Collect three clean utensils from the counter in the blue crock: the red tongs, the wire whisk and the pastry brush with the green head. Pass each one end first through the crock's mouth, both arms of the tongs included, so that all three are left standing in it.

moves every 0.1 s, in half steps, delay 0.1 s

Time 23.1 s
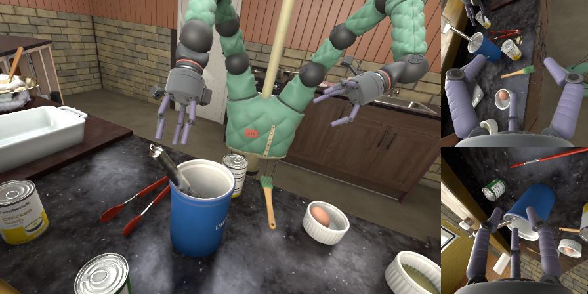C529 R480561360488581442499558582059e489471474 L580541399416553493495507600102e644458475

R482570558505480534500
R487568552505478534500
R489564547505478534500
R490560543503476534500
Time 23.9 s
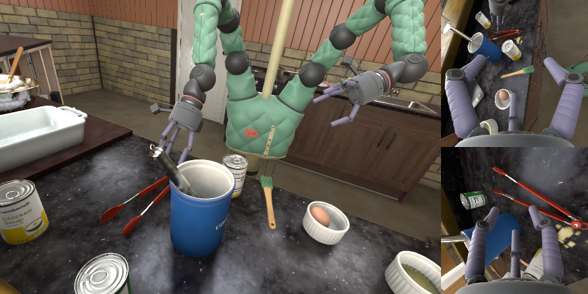C529 R475583375472576441457545578059e491481478 L580540399416553493495507600102e644458475

R500546518501478530500
R499538512500484520500
R501524506
R498510504499496506500
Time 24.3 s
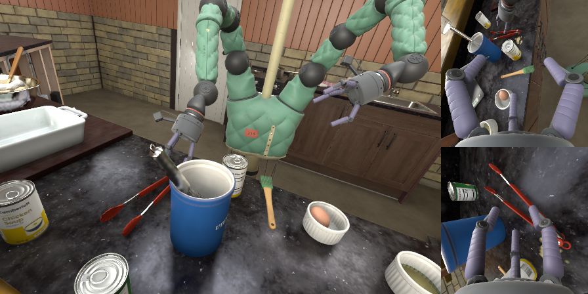C529 R475592378468571438441536572059e492488479 L580540399416553492495507600102e644458475

hold
hold
hold
hold
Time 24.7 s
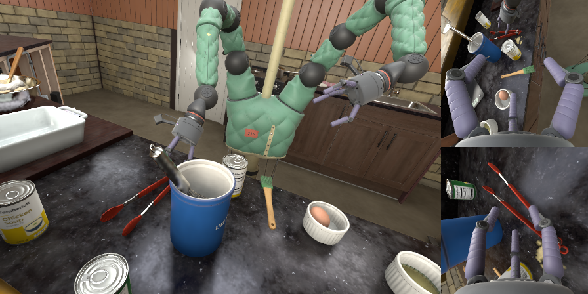C529 R475593378467570437439535571059e492488479 L580540399416553492495507600102e644458475

hold
hold
R500498500
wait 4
R500516500
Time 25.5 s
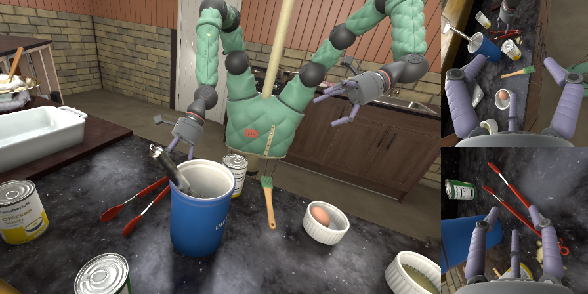C529 R475593378467571437439535571059e492489479 L580540399416553492495507600102e644458475

R498534496
R496548496
R495544494
R498536496
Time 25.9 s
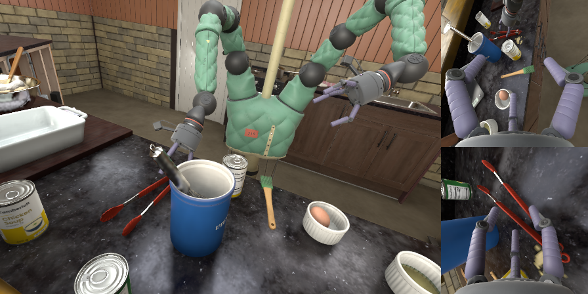C529 R474600377467571437439535571059e492494476 L580540399416553492495507600102e644458475

R498524498
R498512500
hold
hold
